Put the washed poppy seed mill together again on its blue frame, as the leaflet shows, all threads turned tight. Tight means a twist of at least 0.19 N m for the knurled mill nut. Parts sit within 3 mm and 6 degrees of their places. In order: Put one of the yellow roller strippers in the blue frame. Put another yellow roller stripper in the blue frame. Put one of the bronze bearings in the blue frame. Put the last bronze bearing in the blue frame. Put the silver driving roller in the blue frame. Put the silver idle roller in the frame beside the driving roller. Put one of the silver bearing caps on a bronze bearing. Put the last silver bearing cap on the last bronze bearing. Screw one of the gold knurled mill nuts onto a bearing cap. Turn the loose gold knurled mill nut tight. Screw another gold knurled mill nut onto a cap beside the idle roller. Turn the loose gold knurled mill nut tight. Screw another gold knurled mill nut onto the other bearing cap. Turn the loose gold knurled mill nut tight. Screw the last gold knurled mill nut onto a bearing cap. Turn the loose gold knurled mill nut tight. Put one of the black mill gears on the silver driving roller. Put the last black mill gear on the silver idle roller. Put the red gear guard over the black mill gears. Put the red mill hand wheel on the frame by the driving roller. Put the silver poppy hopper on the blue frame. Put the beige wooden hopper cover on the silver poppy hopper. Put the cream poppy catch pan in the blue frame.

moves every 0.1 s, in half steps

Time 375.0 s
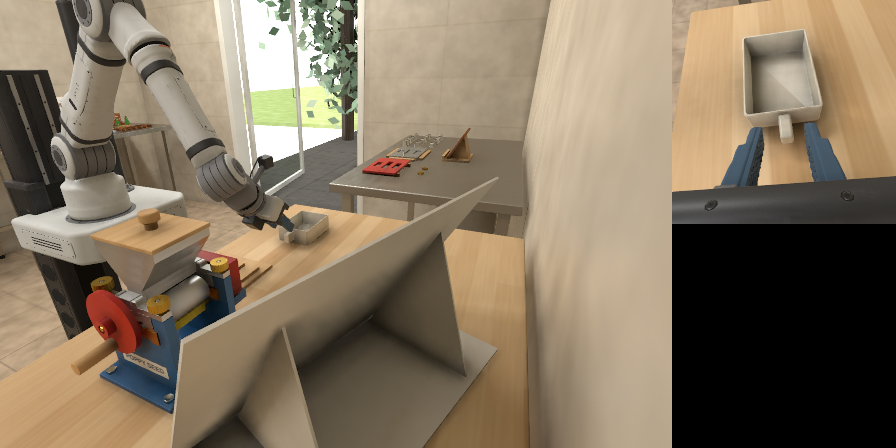C523 R464580446534569563588500452037e393469441

R503504505500496500500
R508514512502492499500
R512530518502490499500
R513546523
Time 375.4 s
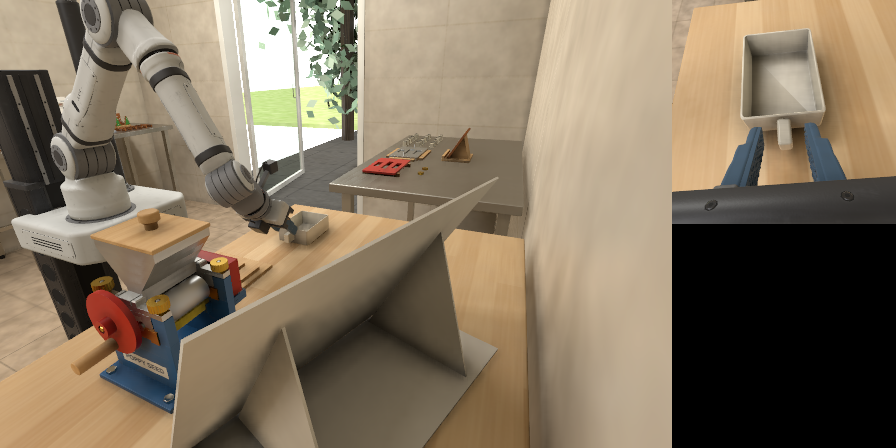C523 R466584448531569565590500457037e396471441

R509548521
R505538516
R503522508
hold
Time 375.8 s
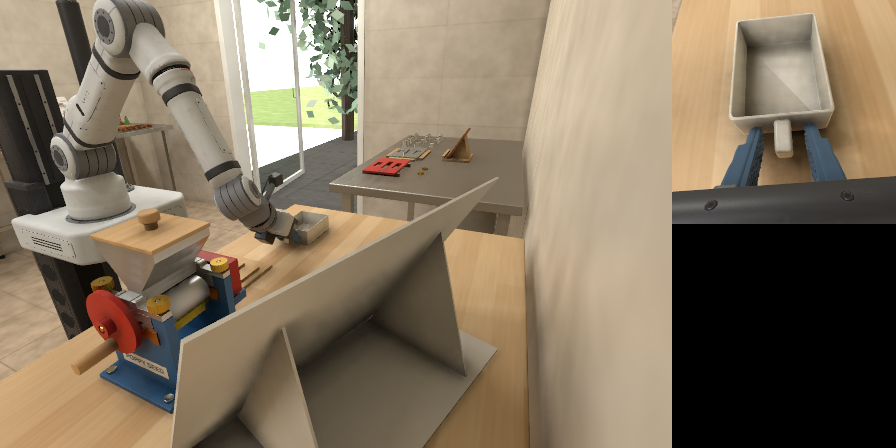C523 R467591451531569566590500457037e401476440

hold
R500500500
R500500500500500500464
hold
hold
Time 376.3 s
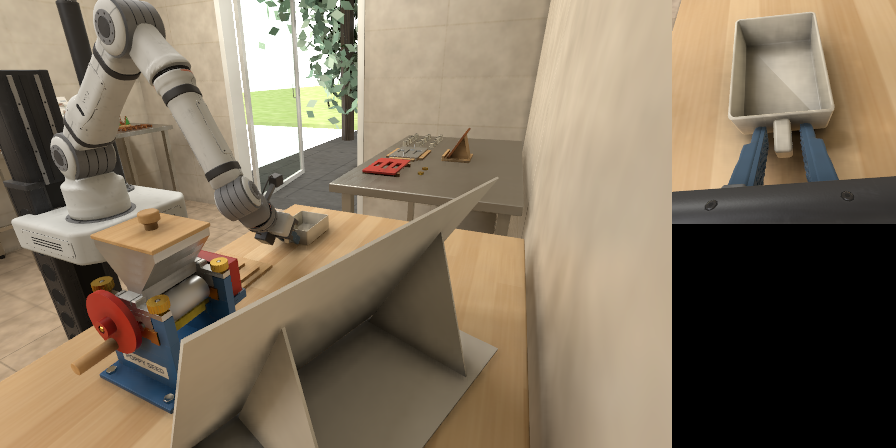C523 R467591451531569565590500457024e401476440

hold
hold
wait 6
R498498501
hold
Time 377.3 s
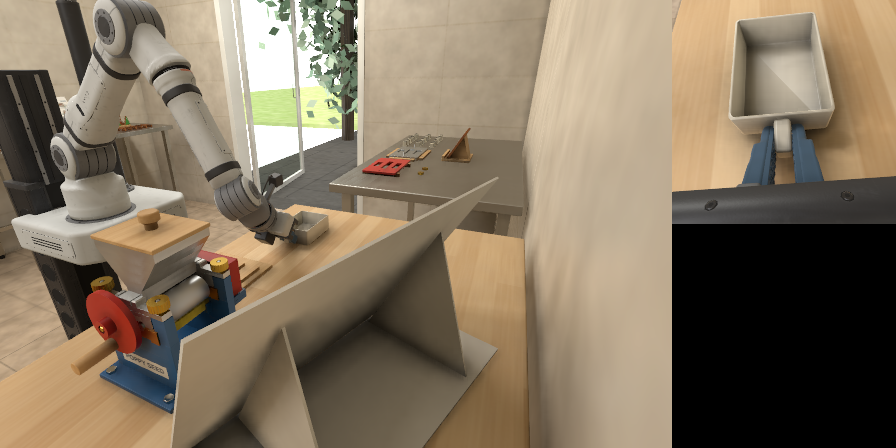C523 R467591451531569565590500457014e401476440

hold
hold
R499480498
R492460495500502500500
R469442482497508502500
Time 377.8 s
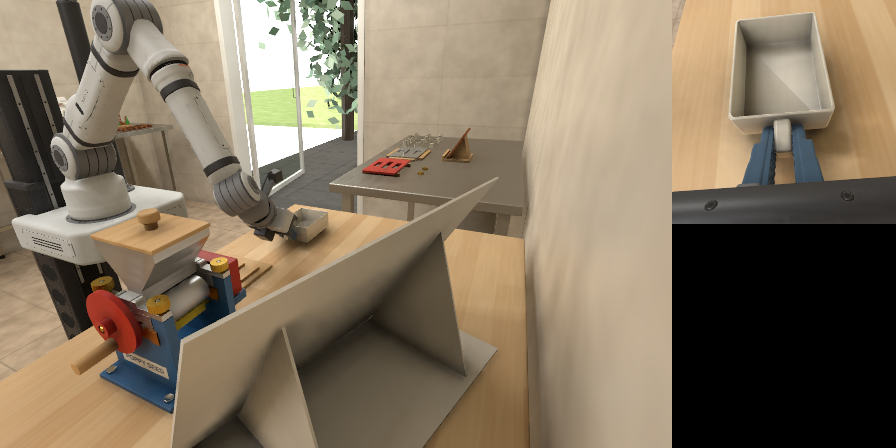C523 R467587451531569565590500457014e399474441

R443438468494516506500
R422440453492528510500
R411448448489536512500
R405456443489542512500
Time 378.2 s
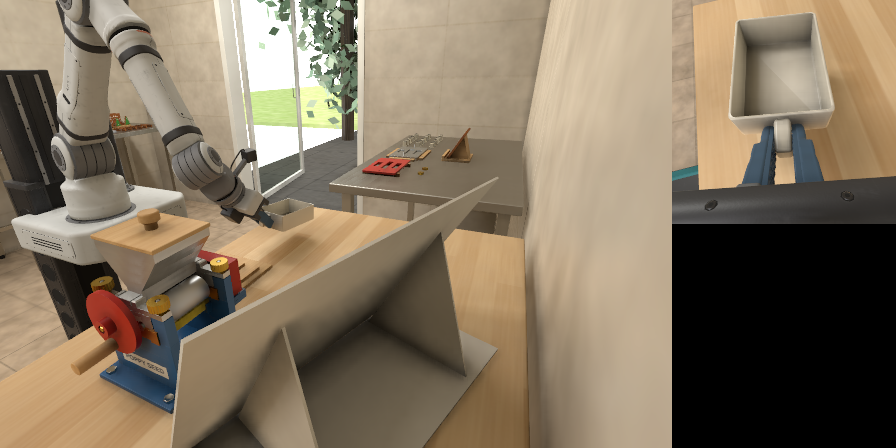C523 R452576443538575555581502441014e383460444

R406460440489544512500
R405464435492544510500
R405466435491544508500
R404468434493546504500
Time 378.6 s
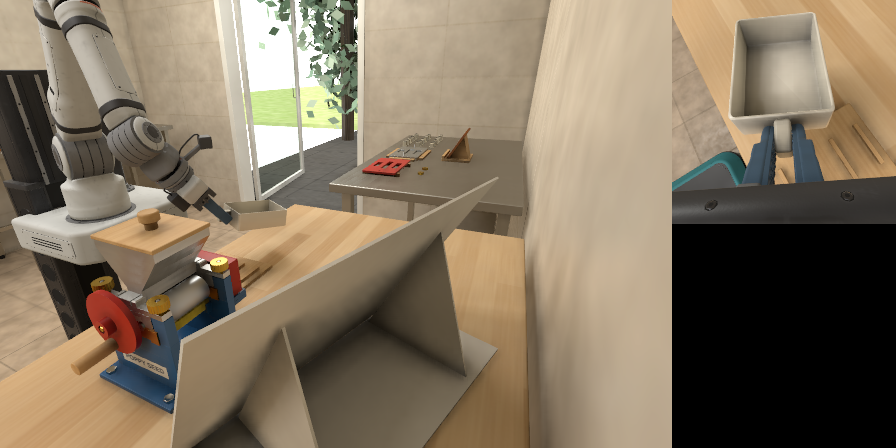C523 R433568431547580536559502419014e364449450

R405470431494546502500
R407472427496546501500
R409476423496546498500
R411478419497546495500
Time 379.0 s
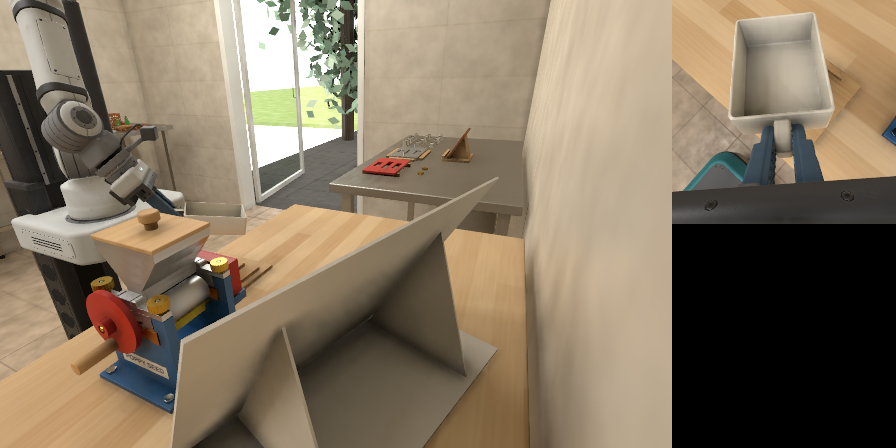C523 R414563417556581517530499405014e349444457

R414482413497546492500
R415484410499544491500
R416490412501544490500
R416498412500544486500
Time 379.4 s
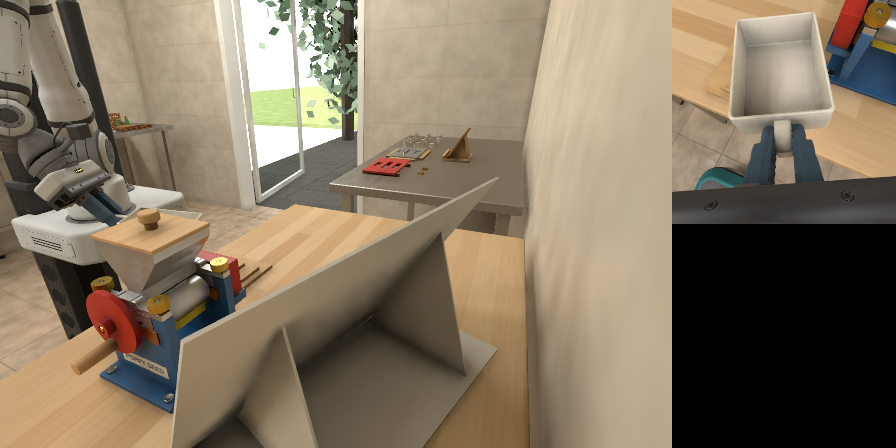C523 R396559400563578498499498400014e341443458

R419508412501544483500
R440530412502538484500
R470548417501530487500
R501552435500518493500
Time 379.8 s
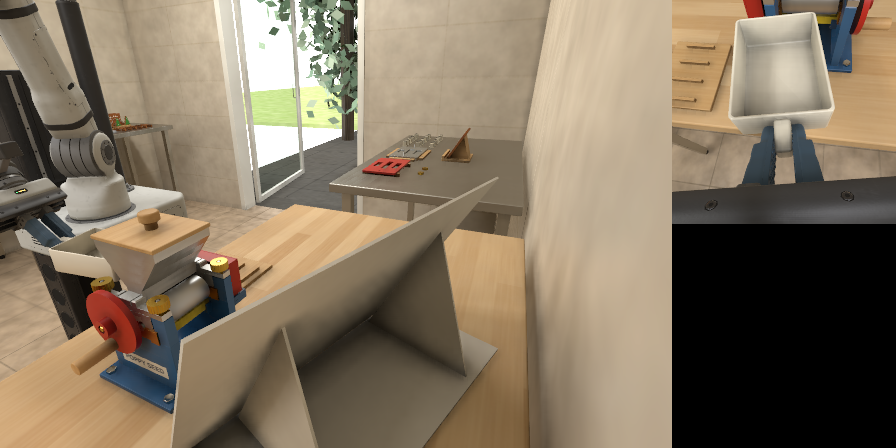C523 R383564383568571481473500404014e338446446

R517540460
R518520484
R508508495
hold
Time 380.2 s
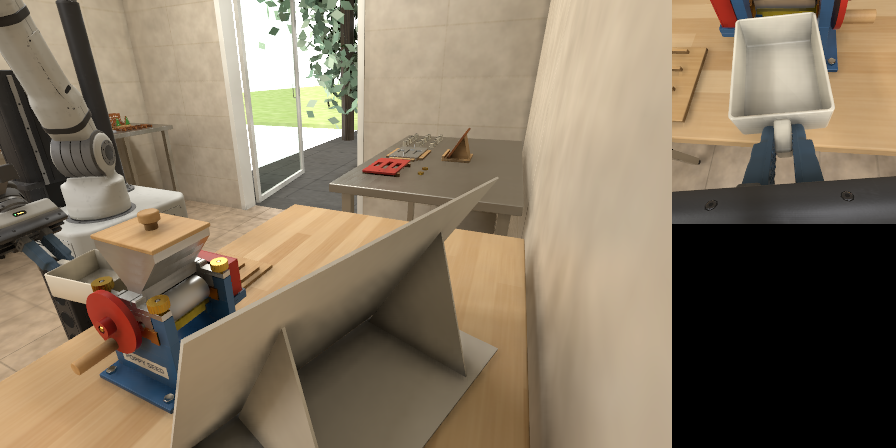C523 R386570378568570479470500405014e340449438

hold
hold
R505516497
R510534493499500498500
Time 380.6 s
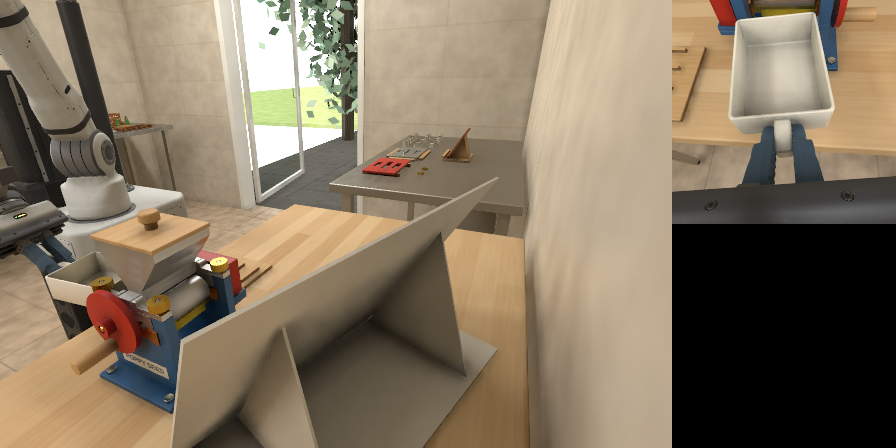C523 R386572378568570479470500405014e340450436

R512560492
R508572495
R503566498
R502548499
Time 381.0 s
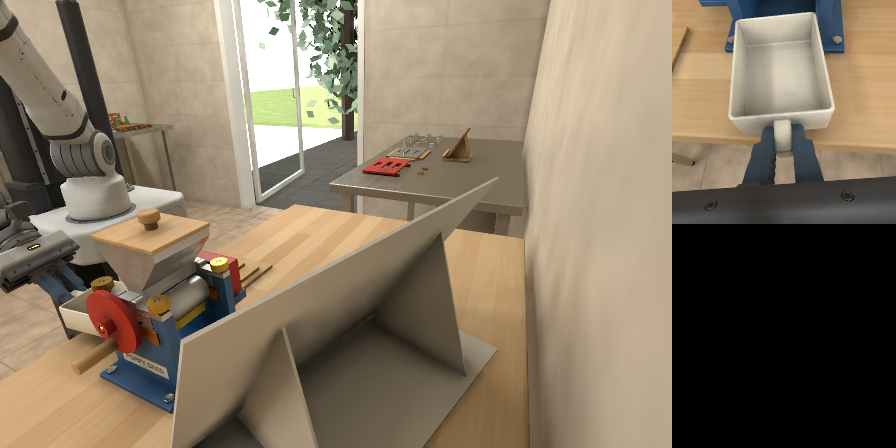C523 R388585376569569479470500405014e343457423

R508526497
R514510493
R514500488
R510498489
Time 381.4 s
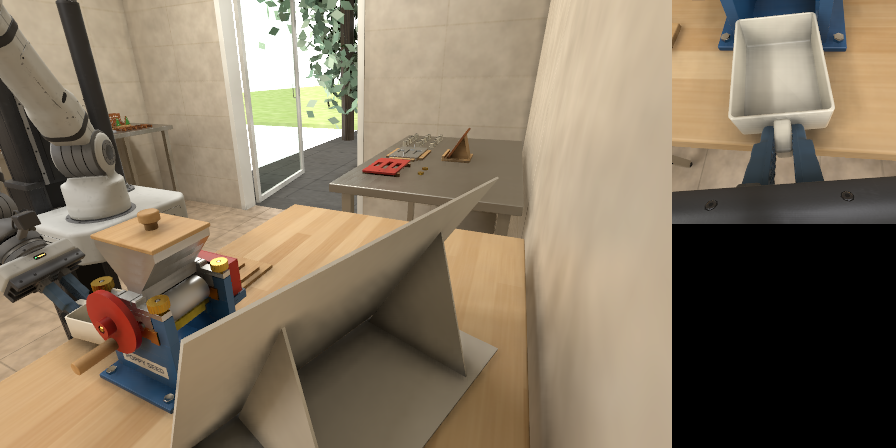C523 R390587374569569478470500405014e345460420

R510498489
R513498491499504498500
R519498500500510500500
R520500508500516500500
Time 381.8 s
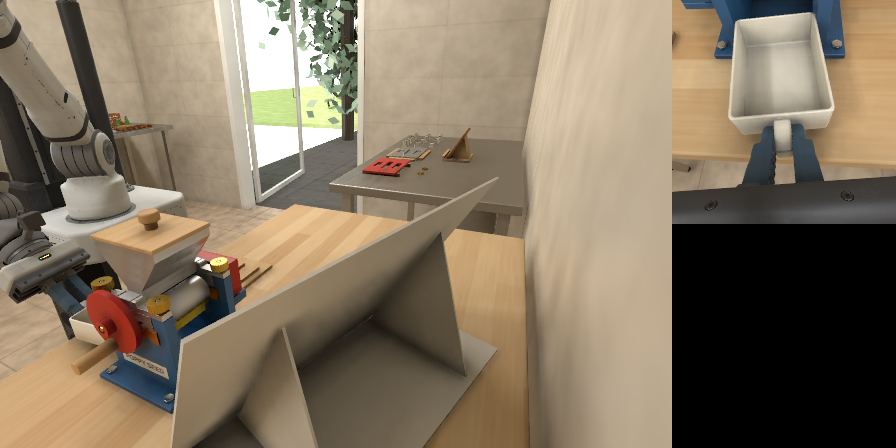C523 R393587374568570476467500406014e346460420

R523500514500518500500
R527500511500518500500
R537498502
R549500487499504498500
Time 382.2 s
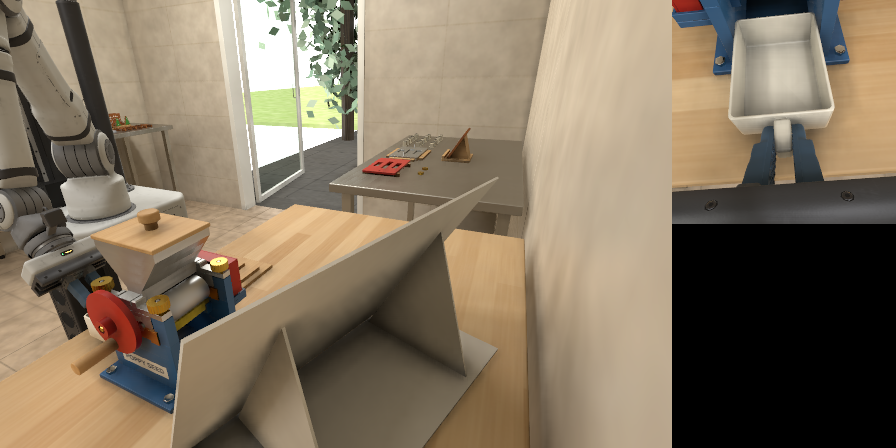C523 R400587375565570469457500410014e352459423

R566502473
R575502465
R572500467
R561500472
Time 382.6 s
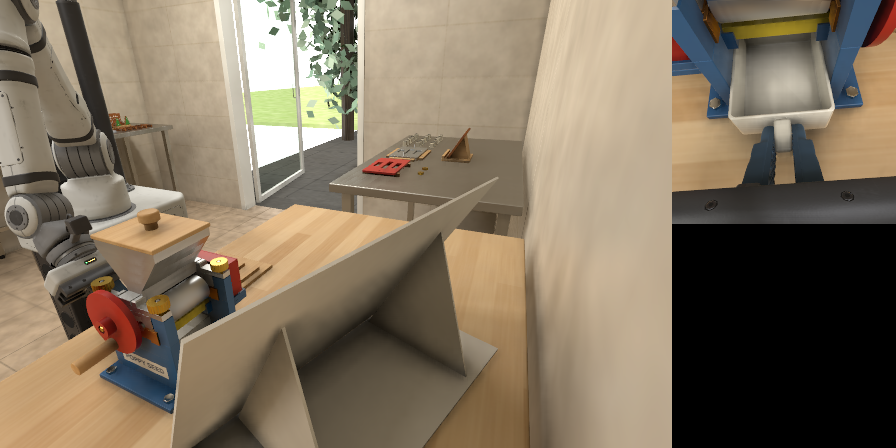C523 R414588368565569469457500410014e360462421

R543500482
R528502489
R520502490
R516502492
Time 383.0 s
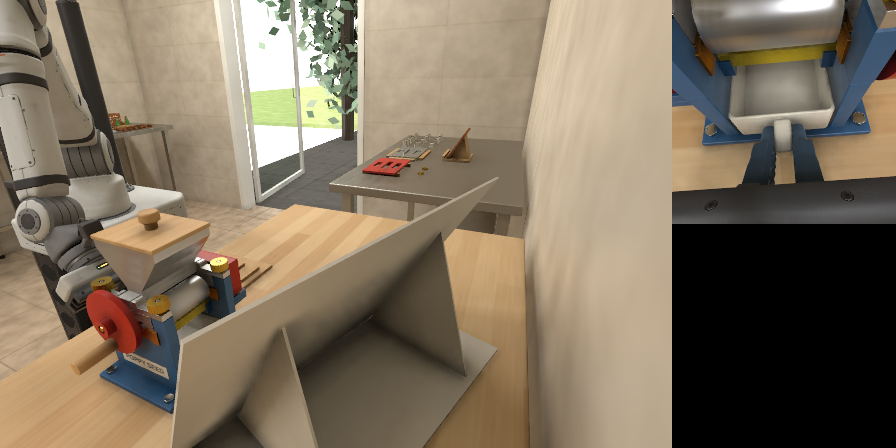C523 R420588365566569469457500410014e364465420

R511502495
hold
hold
R503500498
R506500498
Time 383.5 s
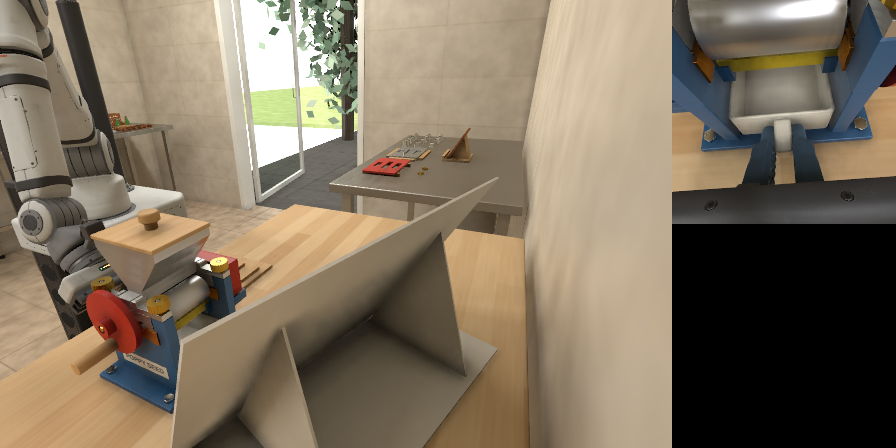C523 R421588365566569469457500410014e364465420

hold
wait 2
R505502497501500502512
hold
hold
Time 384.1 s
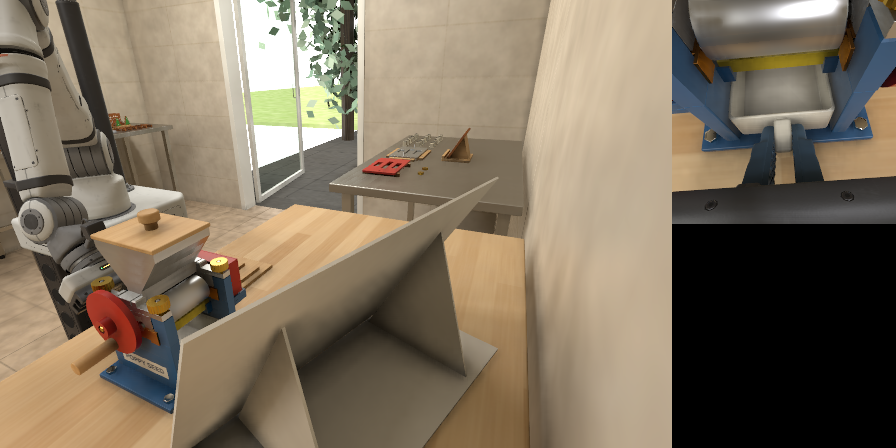C523 R421588365565569469457500410014e364465420

hold
hold
hold
hold
hold
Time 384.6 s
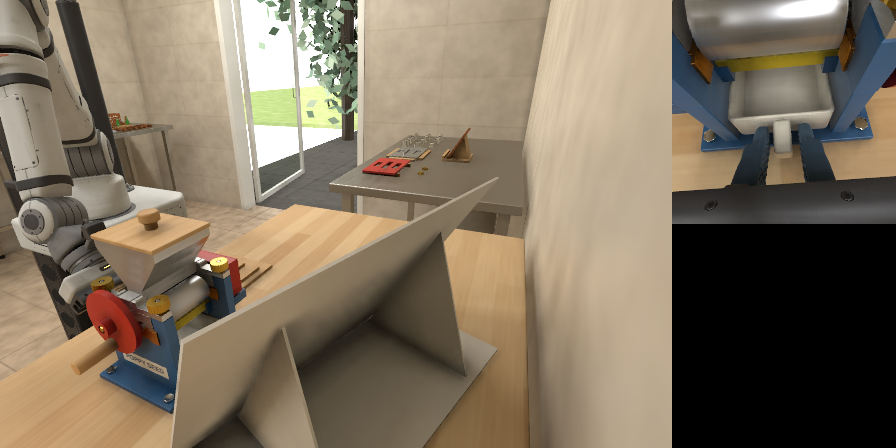C523 R421588365565569469457500410026e365465420

R497484502
R486468507
R472454511
R462446515
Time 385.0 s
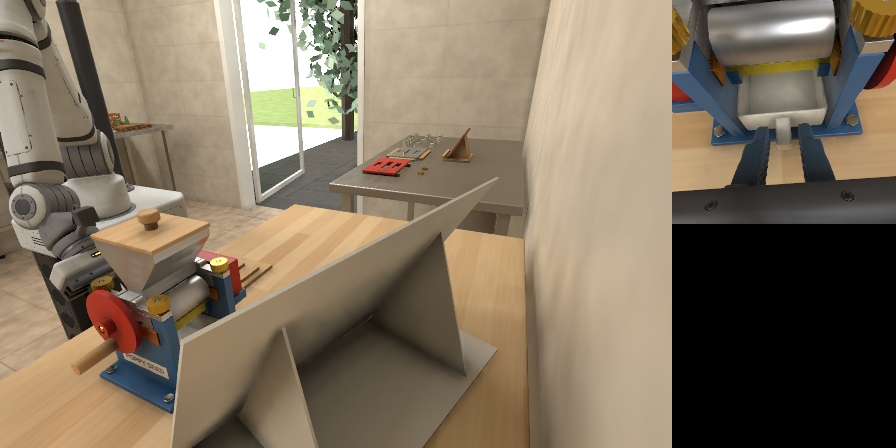C523 R417582366565569469457500410026e361461424

R459434517
R455420522500500500540
R452410522500500500540
R452404522500500500540
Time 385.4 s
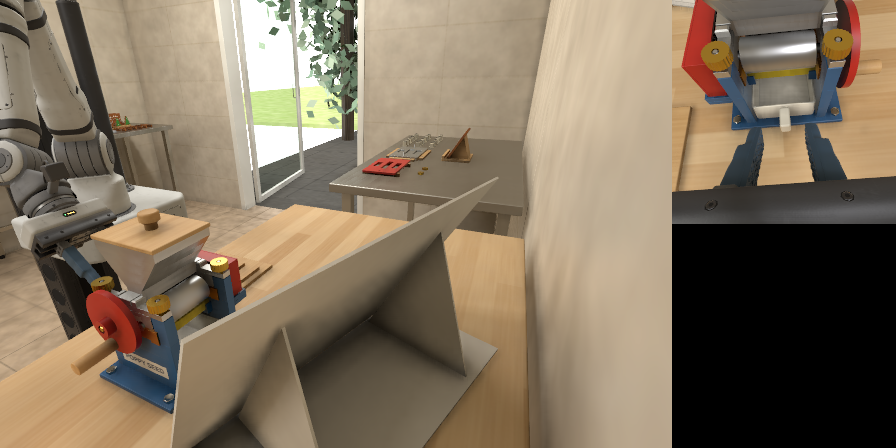C523 R408566371565569469457500410042e352451437

R455406520500500500540
R459414522500500500540
R468434516500500500540
R478454510502500499540
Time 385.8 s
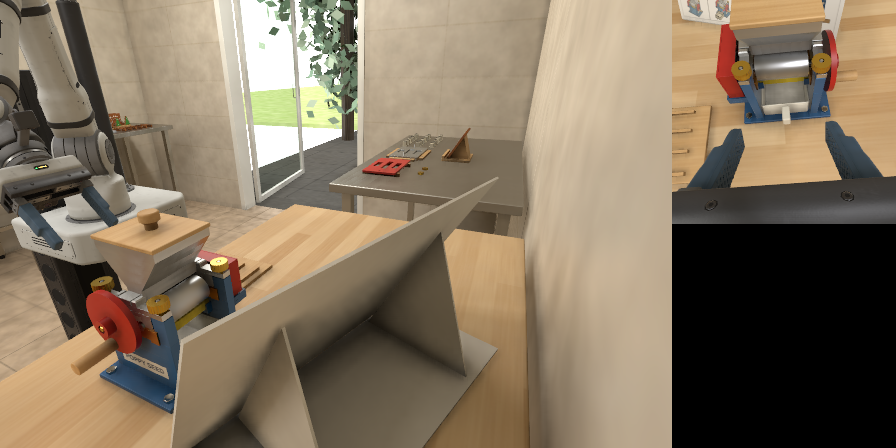C523 R400550375565569468457500410078e343444454

R491478504502500499537
hold
hold
R500500500
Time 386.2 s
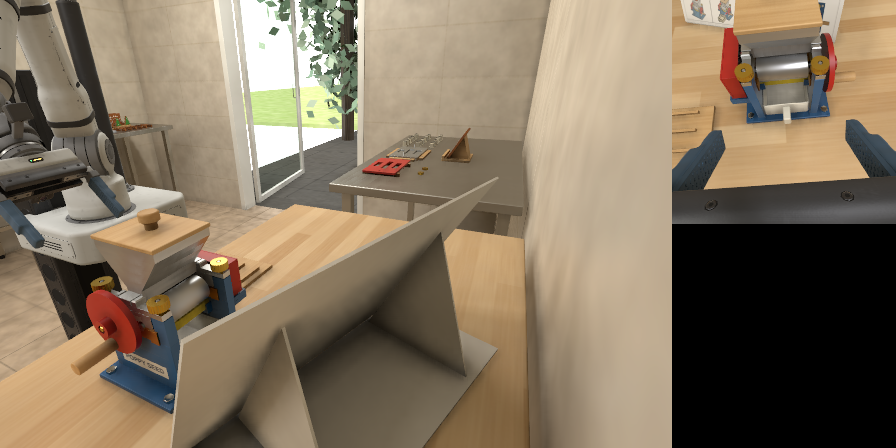C523 R400548376565569469457500410110e341443457

hold
hold
hold
hold
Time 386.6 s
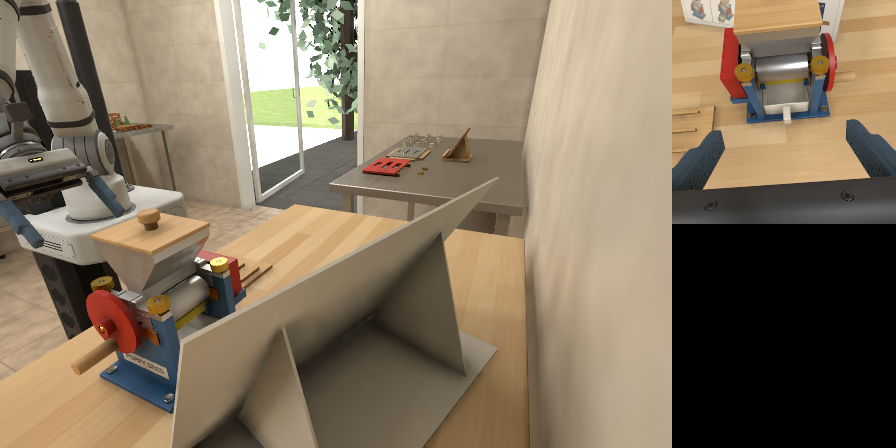C523 R400548376565569469457500410110e341443457

hold
hold
hold
hold
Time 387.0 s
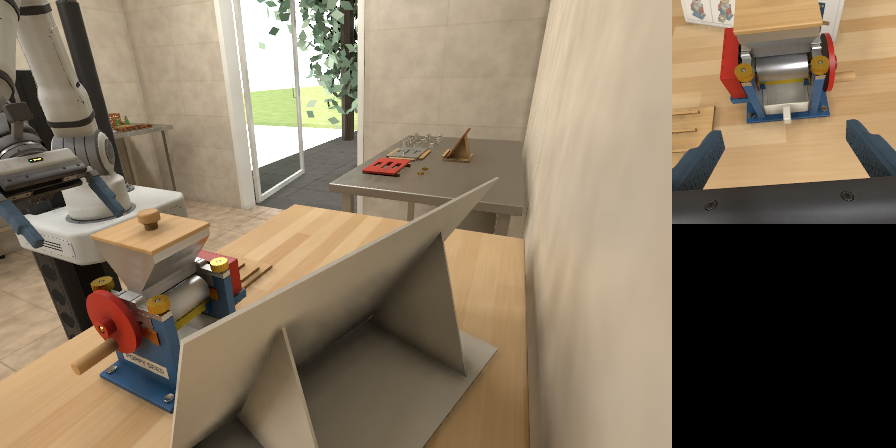C523 R400548376565569469457500410110e341443457

done
